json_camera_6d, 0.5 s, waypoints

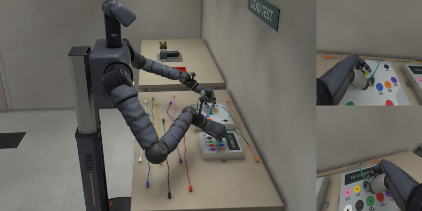R 309 142 1807, 37 48 80, 83 21 -51, 2, tips 19 34 124, 17 58 124, 7 44 69, -10 41 61, -22 40 55. L 302 -1 2106, 21 93 -30, -96 14 -23, 7, tips 15 -30 124, 16 -63 125, 6 -42 71, -10 -40 62, -22 -40 56. Base. Camera 1008, -2 -90 -43
{"right": {"position": [0.309, 0.142, 1.807], "rotation": [0.415, -0.853, 0.317, 0.832, 0.215, -0.512], "gripper": 0.002, "thumb": [0.019, 0.034, 0.124], "index": [0.017, 0.058, 0.124], "middle": [0.007, 0.044, 0.069], "ring": [-0.010, 0.041, 0.061], "little": [-0.022, 0.040, 0.055]}, "left": {"position": [0.302, -0.001, 2.106], "rotation": [0.175, -0.342, -0.923, -0.962, 0.141, -0.235], "gripper": 0.007, "thumb": [0.015, -0.030, 0.124], "index": [0.016, -0.063, 0.125], "middle": [0.006, -0.042, 0.071], "ring": [-0.010, -0.040, 0.062], "little": [-0.022, -0.040, 0.056]}, "base": [0.000, 0.000, 0.000]}

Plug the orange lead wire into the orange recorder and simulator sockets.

{"right": {"position": [0.354, 0.102, 1.746], "rotation": [0.346, -0.597, 0.723, 0.913, 0.036, -0.407], "gripper": 0.010, "thumb": [0.016, 0.029, 0.124], "index": [0.015, 0.064, 0.125], "middle": [0.006, 0.044, 0.073], "ring": [-0.010, 0.041, 0.064], "little": [-0.022, 0.039, 0.059]}, "left": {"position": [0.344, -0.093, 2.153], "rotation": [0.179, 0.145, -0.973, -0.975, 0.160, -0.156], "gripper": 0.011, "thumb": [0.015, -0.028, 0.124], "index": [0.015, -0.065, 0.125], "middle": [0.006, -0.044, 0.075], "ring": [-0.010, -0.040, 0.066], "little": [-0.021, -0.040, 0.060]}, "base": [0.000, 0.000, 0.000]}
